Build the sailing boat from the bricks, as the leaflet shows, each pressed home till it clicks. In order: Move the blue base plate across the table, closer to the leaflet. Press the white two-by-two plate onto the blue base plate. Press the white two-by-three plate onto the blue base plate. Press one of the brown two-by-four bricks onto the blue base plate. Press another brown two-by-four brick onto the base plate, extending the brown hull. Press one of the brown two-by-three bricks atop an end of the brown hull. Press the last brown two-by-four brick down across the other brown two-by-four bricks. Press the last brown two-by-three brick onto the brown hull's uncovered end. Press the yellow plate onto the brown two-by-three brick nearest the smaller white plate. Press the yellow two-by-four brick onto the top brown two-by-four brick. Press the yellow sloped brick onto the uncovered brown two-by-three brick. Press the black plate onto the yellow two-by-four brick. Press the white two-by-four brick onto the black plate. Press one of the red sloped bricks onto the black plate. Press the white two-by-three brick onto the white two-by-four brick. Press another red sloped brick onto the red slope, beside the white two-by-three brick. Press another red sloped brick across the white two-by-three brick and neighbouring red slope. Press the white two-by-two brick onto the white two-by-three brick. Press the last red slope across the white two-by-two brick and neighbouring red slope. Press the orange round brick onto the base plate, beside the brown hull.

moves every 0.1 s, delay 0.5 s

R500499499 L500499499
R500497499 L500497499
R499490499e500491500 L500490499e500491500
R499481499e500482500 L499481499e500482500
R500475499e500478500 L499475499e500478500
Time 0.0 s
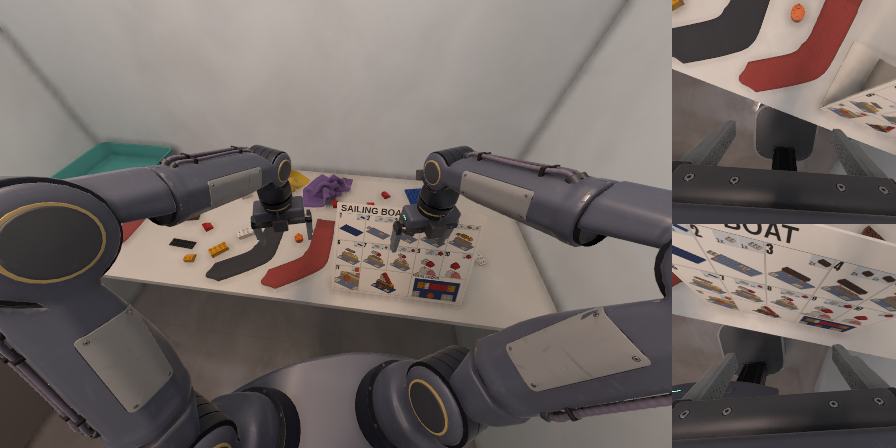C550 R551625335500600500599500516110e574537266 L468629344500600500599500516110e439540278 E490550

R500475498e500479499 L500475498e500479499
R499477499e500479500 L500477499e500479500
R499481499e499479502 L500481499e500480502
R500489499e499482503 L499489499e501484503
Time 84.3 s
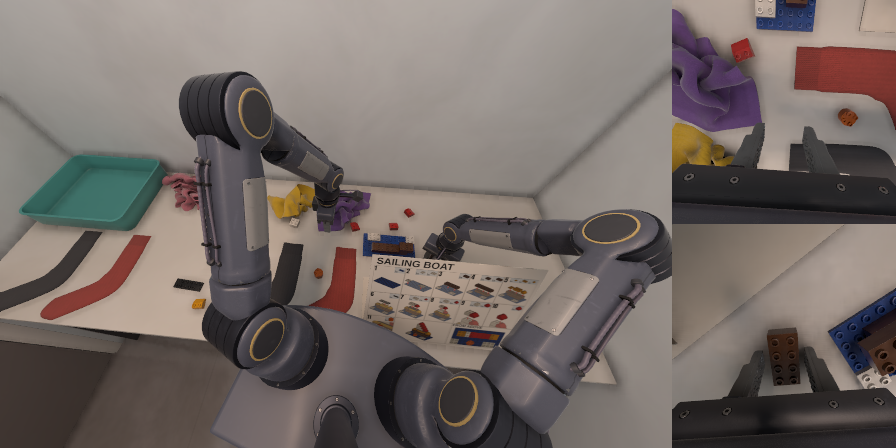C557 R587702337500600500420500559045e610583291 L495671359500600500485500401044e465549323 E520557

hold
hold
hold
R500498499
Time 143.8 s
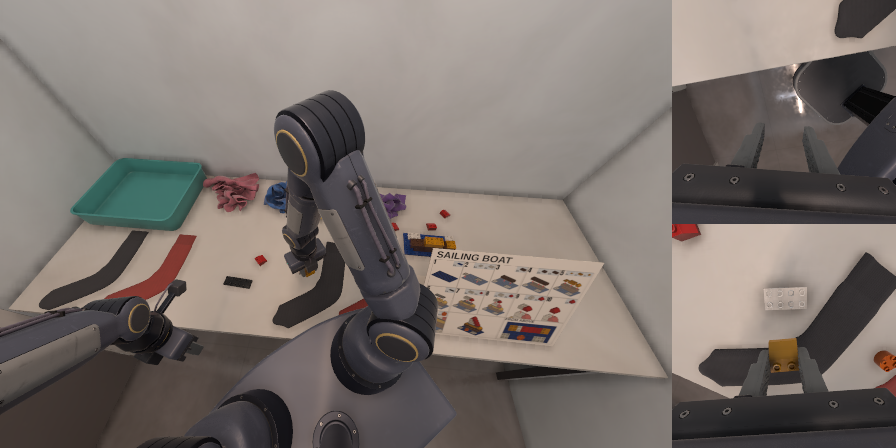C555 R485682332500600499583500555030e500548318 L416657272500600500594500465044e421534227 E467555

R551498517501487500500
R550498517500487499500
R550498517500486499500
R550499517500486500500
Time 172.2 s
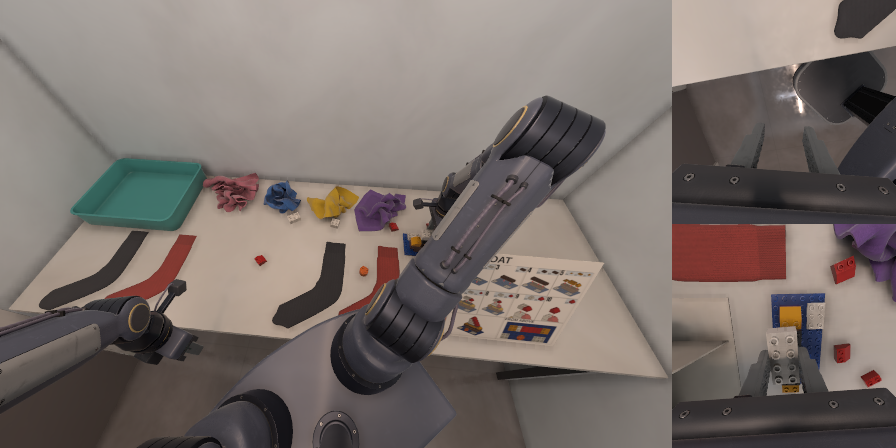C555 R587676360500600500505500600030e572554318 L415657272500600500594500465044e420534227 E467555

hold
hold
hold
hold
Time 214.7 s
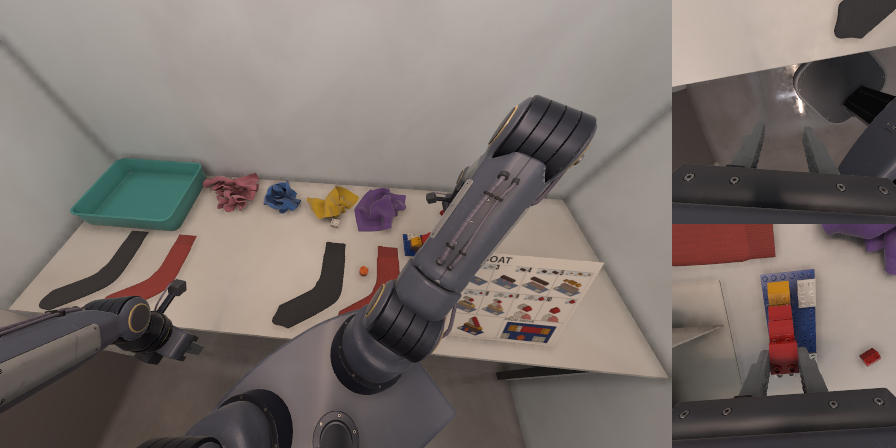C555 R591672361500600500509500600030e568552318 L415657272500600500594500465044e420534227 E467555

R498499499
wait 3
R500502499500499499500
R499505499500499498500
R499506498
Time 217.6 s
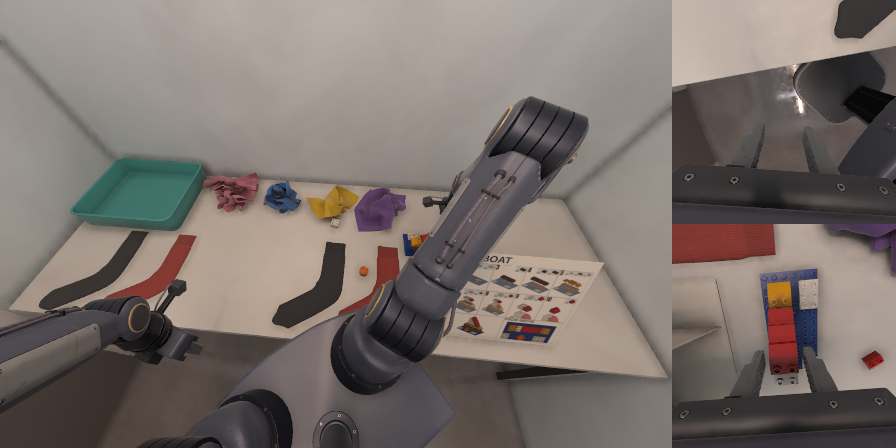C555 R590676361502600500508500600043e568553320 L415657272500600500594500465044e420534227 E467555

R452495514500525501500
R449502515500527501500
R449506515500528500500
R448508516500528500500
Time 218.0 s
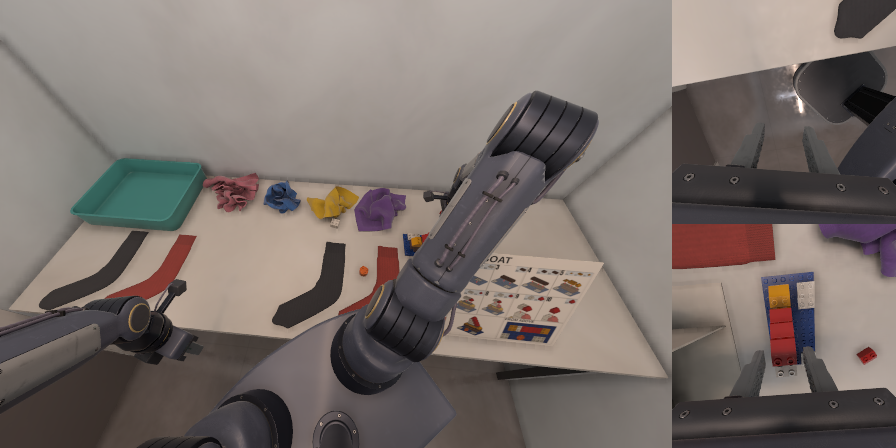C555 R587668362502600500514500599043e564548316 L415657272500600500594500465044e420534228 E467555

R450509515500527501500
R450511515501528501500
R450513515501528500500
R450514515501528500500e463511522
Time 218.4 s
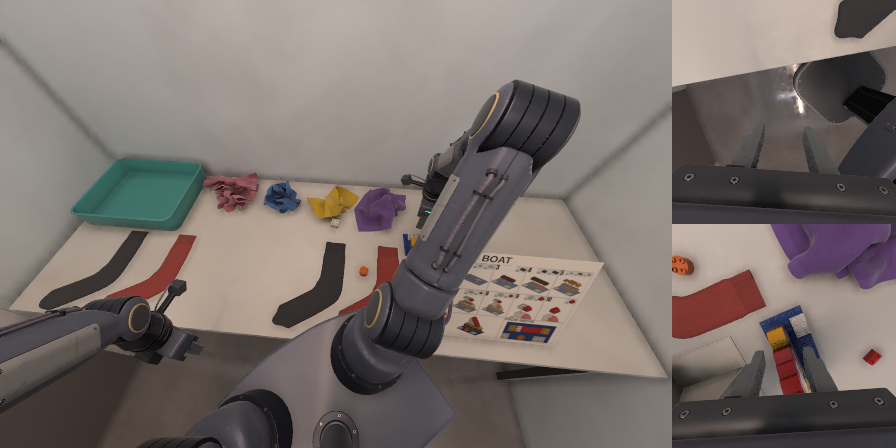C555 R566666369501600499549500587043e556548321 L415657272500600500594500465044e420534227 E467555

R450515515500528501500
R451515515501528501500
R452517515501528500500
R453520514501527500500
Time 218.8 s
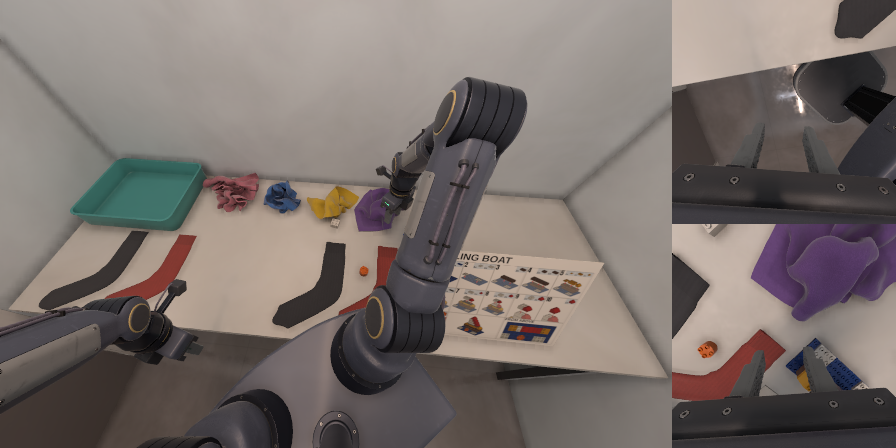C555 R544671376500600499580500560043e545551330 L415657272500600500594500465044e420534227 E467555

R453523514501527500500
R461524512501525501500
R469524509500522501500
R480521505500516500500
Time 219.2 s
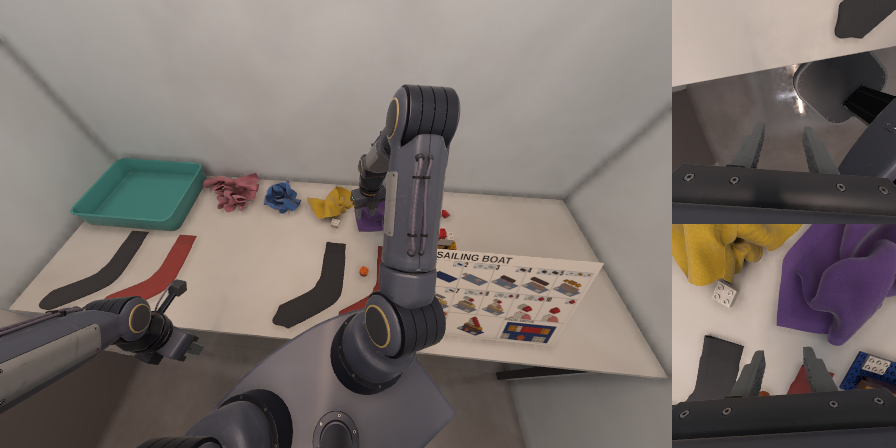C555 R523678383500600499598500522043e527558338 L415657272500600500594500465044e420534227 E467555

R490517503501510500500
R497509501
hold
hold
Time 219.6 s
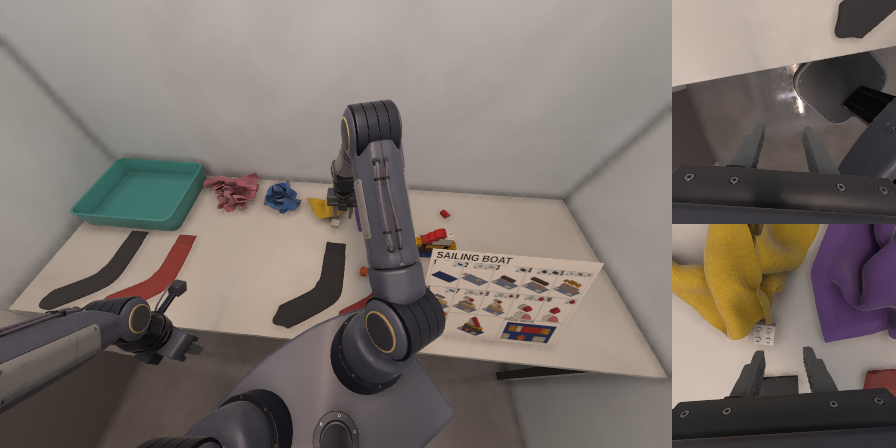C555 R504689389500600500599500483043e512568344 L416657272500600500594500465044e421534227 E467555

R500499499500500500500
hold
R500501499
R501508499
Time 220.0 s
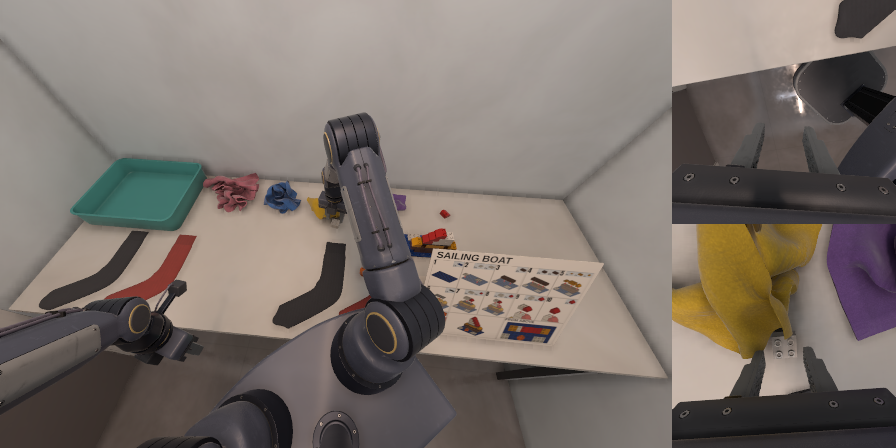C555 R500695391500600500596500470043e508572346 L416657272500600500594500465044e421534227 E467555

R501515498
R501517498499501500500
R500513499
R500507500
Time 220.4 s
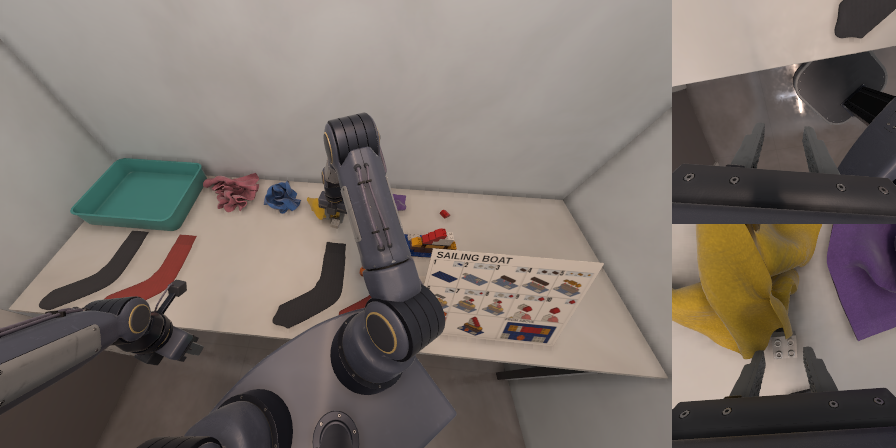C555 R500695391500600500596500470043e508573346 L416657272500600500594500465044e421534227 E467555

hold
hold
hold
R500499499501500500460
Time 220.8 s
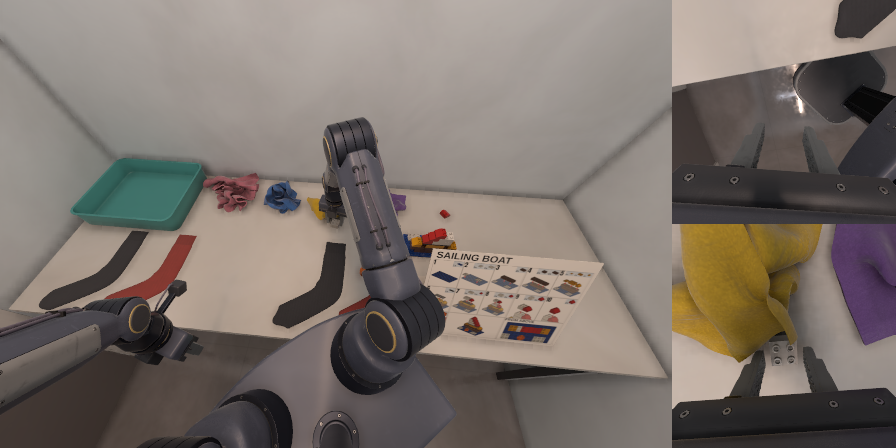C555 R500701390500600499595499470043e508578348 L416657272500600500594500465044e421534227 E467555

R500499499500500500460
R500499499500500500460
R501499499500500500463
hold
hold
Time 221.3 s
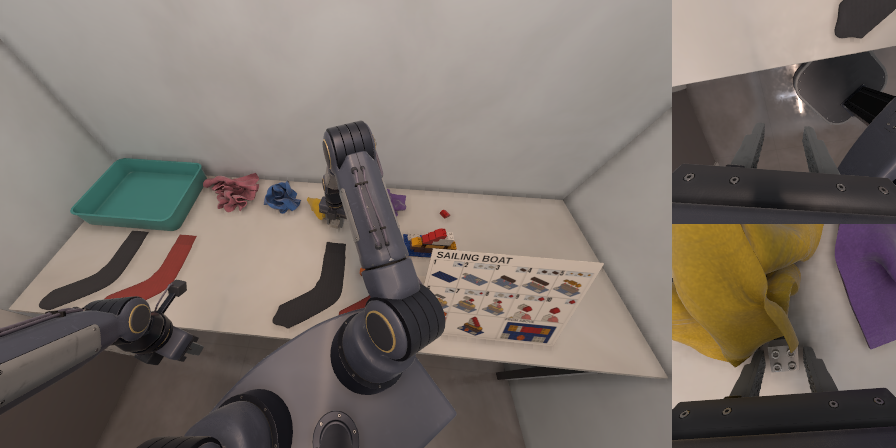C555 R500703390500600499595500470043e507578349 L416657272500600500594500465044e421534227 E467555

hold
hold
R500493500
R500482500
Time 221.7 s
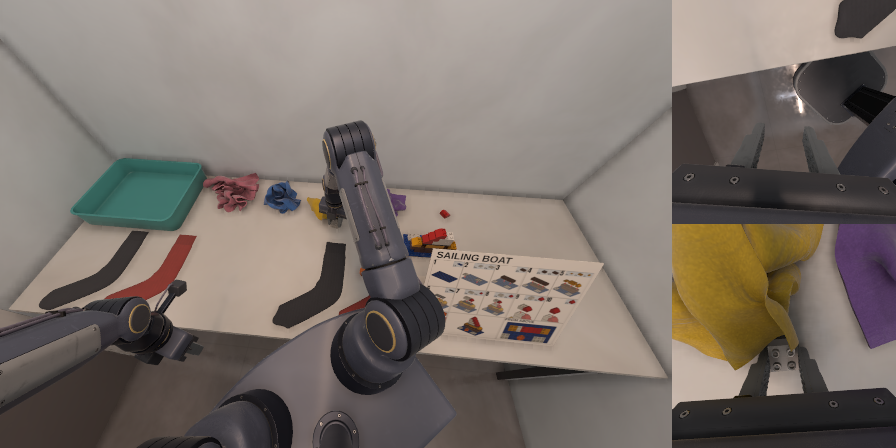C555 R500703390500600499595500470030e508578349 L416657272500600500594500465044e421534227 E467555

R505473498500502501500
R513469495500505501500
R524468491500510500500
R535470488500515500500
R543473486500518500500
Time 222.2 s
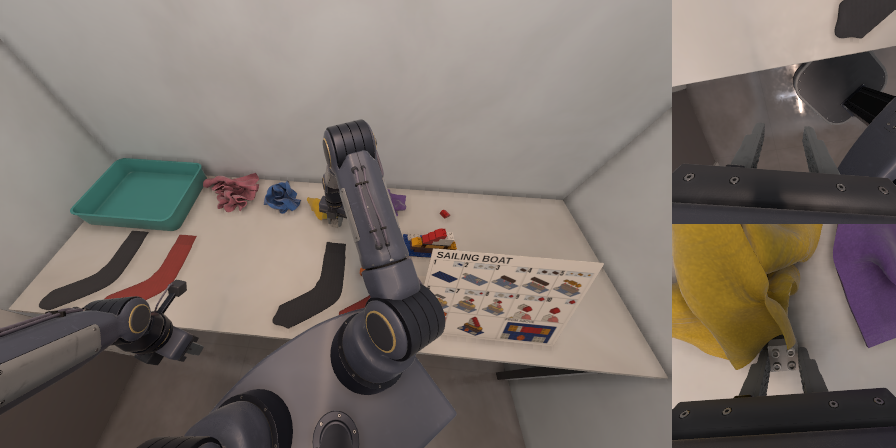C555 R500699390500600499595500470030e508575347 L416657272500600500594500465044e421534227 E467555

R546477485500519500500
R546479485500518500500
R548480485500518500500
R549482485500519499500
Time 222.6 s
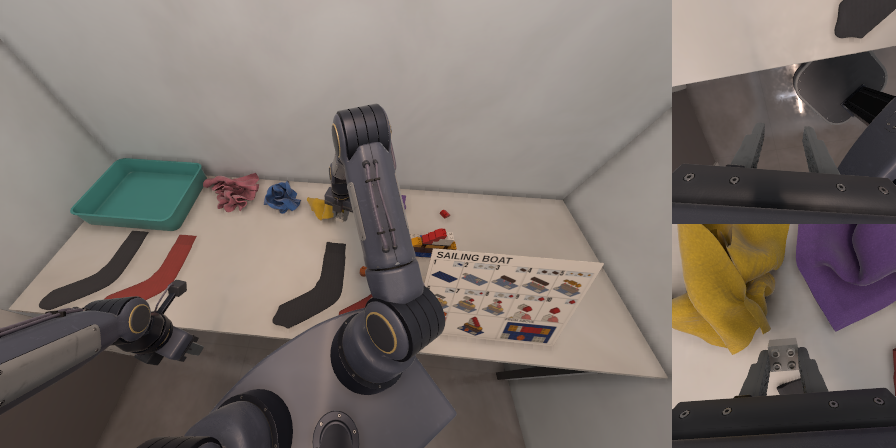C555 R510686387499600500590501456030e515564341 L416657272500600500594500465044e421534227 E467555

R548484485500519499500
R549485484500518500500
R549485484499518500500
R548486484500518500500
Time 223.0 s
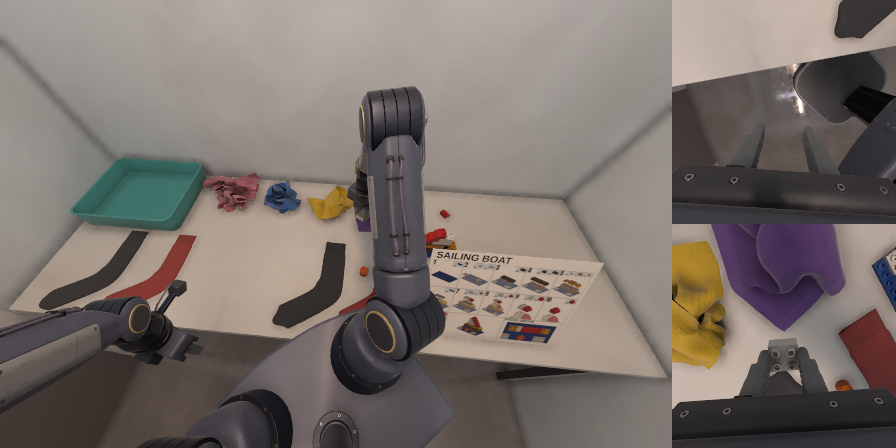C555 R530676381499600501574501433030e526554335 L415657272500600500594500465044e420534227 E467555

R548487484500518499500
R549488484500518499500
R550490485500518500500
R549492484500518500500
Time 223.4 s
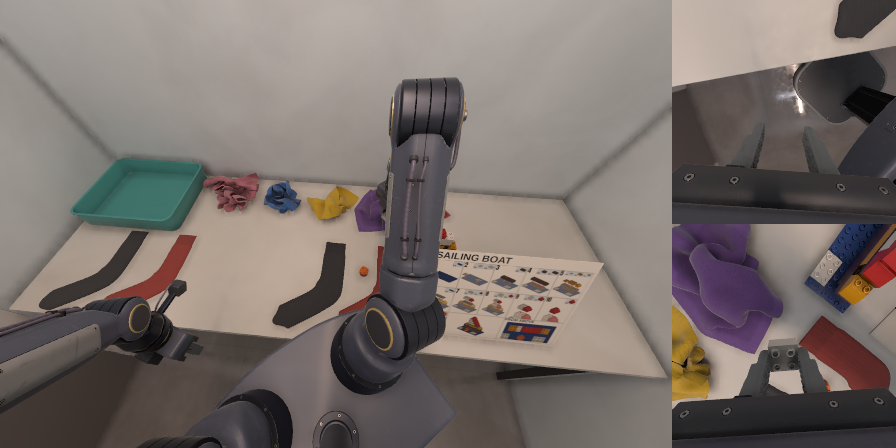C555 R551670375499600500552501415030e535549329 L415657272500600500594500465044e420534227 E467555

R551494484500519499500
R548497484500518499500
R541503486500515500500
R531508489500512500500
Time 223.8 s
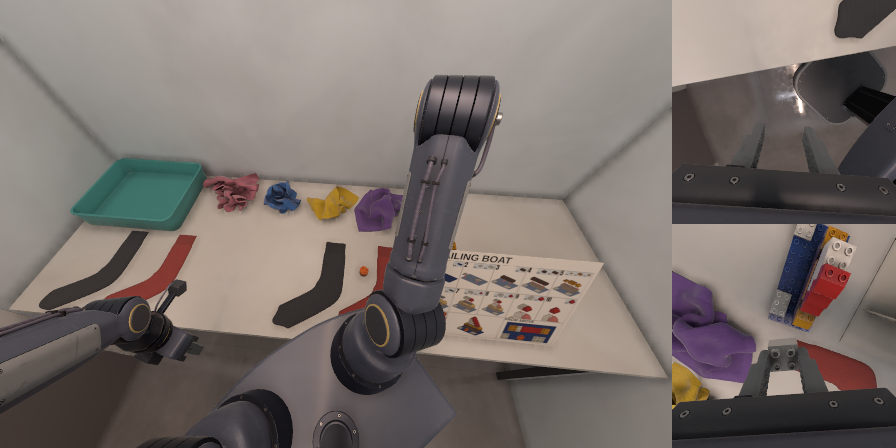C555 R573665368500600501527501404030e543547326 L415657272500600500594500465044e420534228 E467555

R518512494500508500500
R509511497500505499500
hold
hold
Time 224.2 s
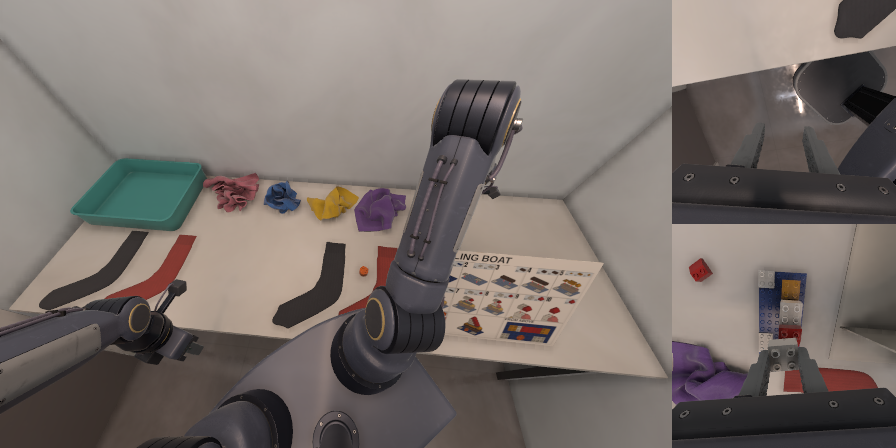C555 R593664362500600500501500400030e550550327 L415657272500600500594500465044e420534228 E467555

hold
R498506499500500502500
R498513500
R499512500500500502500
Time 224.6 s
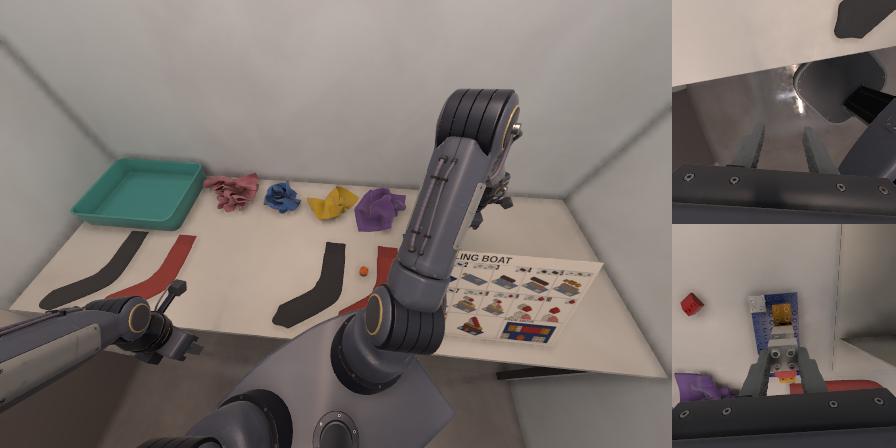C555 R598669360501600500492500400030e552554330 L415657272500600500594500465044e420534228 E467555

R498507500501500501500
R499504498
R499503498
R499503498
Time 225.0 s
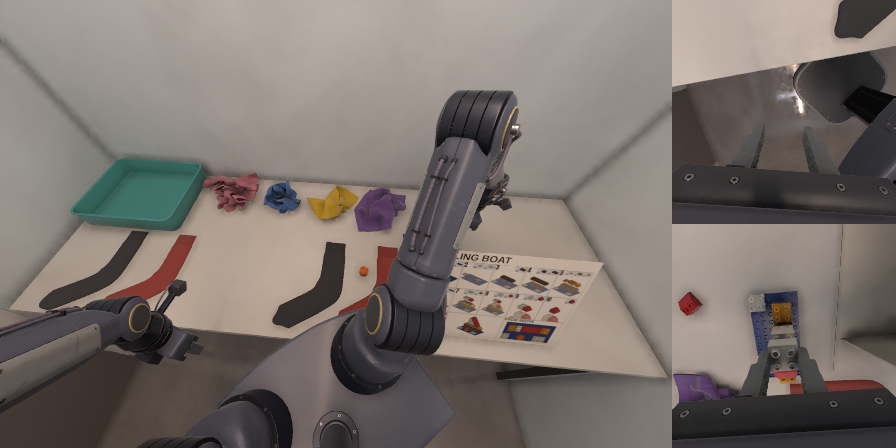C555 R598672360499600500492500400030e554555332 L415657272500600500594500465044e420534228 E467555

R499503498
R499507498
R498510498
R498509498
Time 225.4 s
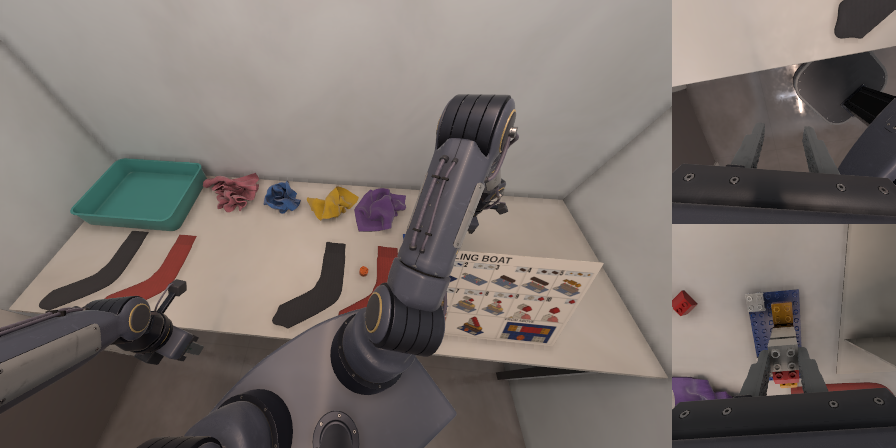C555 R597674361498600500492500400030e555557333 L415657272500600500594500465044e420534228 E467555

hold
R499504498
R499500498
R500499498
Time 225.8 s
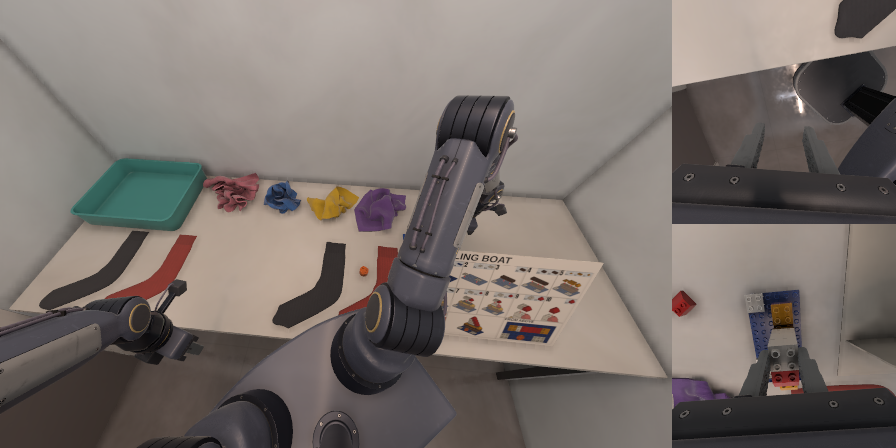C555 R598676361498600501492501400031e555558334 L415657272500600500594500465044e420534228 E467555

hold
hold
R499499499500500500515
hold
hold
